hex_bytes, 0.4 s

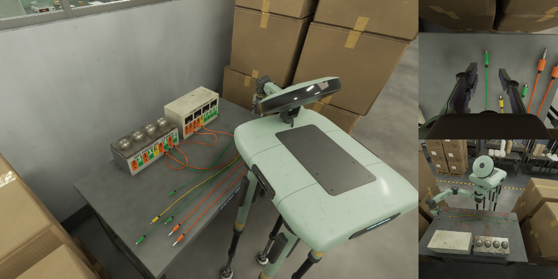R 366 880 1275, 6 99 8, 77 0 -64, 44. Base. Camera 952, 2 67 75, 100 -3 0

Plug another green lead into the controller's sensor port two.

7F27FD80A7FF7FD808CE8800800800
